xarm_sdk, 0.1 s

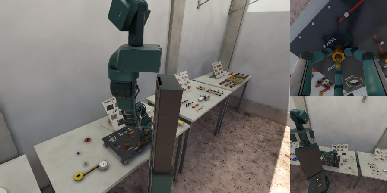R -37 -410 81, 1 0 -100, 92 -39 1, 34, tips 0 -26 152, 22 13 152, -22 13 152. Base. Camera -4 644 899, -2 -91 -42, -100 0 4
arm.set_servo_cartesian([-37.3, -409.8, 81.2, 179.6, -0.3, 67.0])
arm.set_gripper_position(198)
arm.move_thumb(0.0, -25.9, 152.4)
arm.move_index(21.8, 12.6, 152.1)
arm.move_middle(-22.1, 12.8, 152.4)
base.move(0.0, 0.0, 0.0)

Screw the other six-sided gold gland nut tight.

arm.set_servo_cartesian([-38.1, -409.4, 80.9, 179.9, 0.1, 95.7])
arm.set_gripper_position(216)
arm.move_thumb(0.0, -27.2, 152.4)
arm.move_index(23.2, 13.2, 152.1)
arm.move_middle(-23.8, 14.0, 152.4)
base.move(0.1, 0.0, 0.0)
